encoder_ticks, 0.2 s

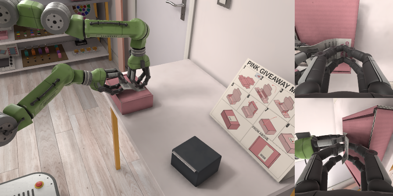R joints -37 -10 25 86 117 58 36, 601 14 843, 93 -1 -37, -37 0 -93, 14, tips 18 -14 147, 18 16 146, -18 14 146, -18 -13 146. L joints -17 66 0 19 33 -103 -131, 680 11 819, 1 -2 -100, 100 -1 1, 0, tips 19 3 144, 18 -6 145, -18 -4 145, -18 5 145. Torso joints 643. Base. Camera 274 -880 1434, 37 73 -58, 90 -44 2
1630,1939,2333,3028,3377,2705,2457,14,18,-14,147,18,16,146,-18,14,146,-18,-13,146,1854,2803,2051,2268,2421,878,553,0,19,3,144,18,-6,145,-18,-4,145,-18,5,145,643,0,0,2048

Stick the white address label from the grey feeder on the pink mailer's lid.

1619,1923,2336,3043,3368,2717,2460,15,18,-14,147,18,17,147,-18,14,146,-18,-13,146,1854,2816,2027,2262,2416,893,545,0,19,-20,130,18,28,121,-18,32,121,-18,-31,121,643,0,0,2048
